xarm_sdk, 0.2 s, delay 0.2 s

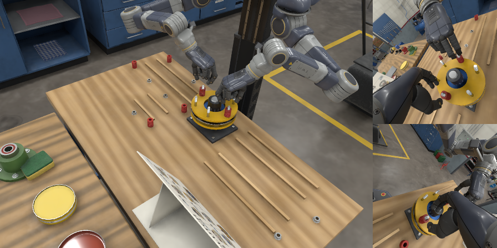R 356 30 191, 1 2 -100, -28 96 1, 33, tips 15 23 124, 24 71 125, 6 71 125, -10 40 66, -22 40 59. L 396 179 191, 1 0 -100, -61 79 0, 33, tips 15 -23 124, 24 -71 125, 6 -71 125, -10 -41 66, -22 -39 59. Base. Camera 1191 560 896, -58 -42 -70, -61 79 4
right.set_servo_cartesian([355.5, 30.3, 190.6, 179.4, 1.0, -164.0])
right.set_gripper_position(294)
right.move_thumb(14.7, 23.0, 123.9)
right.move_index(23.8, 71.1, 125.2)
right.move_middle(5.9, 71.4, 125.4)
right.move_ring(-9.6, 40.4, 65.5)
right.move_little(-21.8, 39.7, 59.0)
left.set_servo_cartesian([396.0, 179.2, 190.8, -179.9, 0.4, -142.4])
left.set_gripper_position(295)
left.move_thumb(14.5, -22.6, 124.0)
left.move_index(24.2, -71.0, 125.3)
left.move_middle(6.4, -70.7, 124.6)
left.move_ring(-9.9, -40.5, 65.6)
left.move_little(-21.6, -39.3, 59.1)
base.move(0.0, 0.0, 0.0)

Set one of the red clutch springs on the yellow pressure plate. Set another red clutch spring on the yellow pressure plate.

right.set_servo_cartesian([354.7, 30.6, 211.2, 179.3, 0.9, -164.0])
right.set_gripper_position(303)
right.move_thumb(14.8, 22.0, 123.9)
right.move_middle(5.8, 71.8, 125.3)
right.move_ring(-9.6, 40.4, 66.3)
right.move_little(-20.8, 38.7, 59.9)
left.set_servo_cartesian([396.3, 179.5, 210.9, -179.9, 0.3, -142.4])
left.set_gripper_position(293)
left.move_thumb(14.7, -22.9, 124.0)
left.move_index(24.2, -71.1, 125.2)
left.move_middle(6.4, -70.8, 124.5)
left.move_ring(-9.9, -40.1, 65.8)
left.move_little(-21.4, -39.4, 59.0)
base.move(-0.1, 0.2, 0.0)
